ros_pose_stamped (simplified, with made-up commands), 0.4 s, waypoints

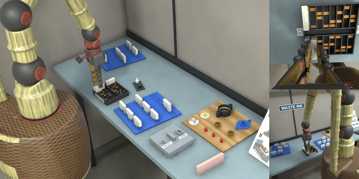R 404 66 65, 0 2 -100, -21 -98 -2, 11. Base. Camera -620 -1279 1171, 56 60 -57, 68 -73 -9
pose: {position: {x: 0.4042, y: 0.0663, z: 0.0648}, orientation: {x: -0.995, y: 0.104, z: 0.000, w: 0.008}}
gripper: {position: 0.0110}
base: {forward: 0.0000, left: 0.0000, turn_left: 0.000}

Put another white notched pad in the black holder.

pose: {position: {x: 0.4038, y: 0.0656, z: 0.0685}, orientation: {x: -0.995, y: 0.104, z: -0.004, w: 0.001}}
gripper: {position: 0.0442}
base: {forward: 0.0001, left: 0.0004, turn_left: 0.000}
